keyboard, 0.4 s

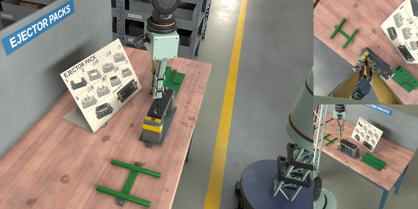R 35 580 796, 0 100 0, -26 0 97, 4. Camera 821, 4 63 78, 100 -6 0

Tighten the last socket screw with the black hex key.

> q35 x4
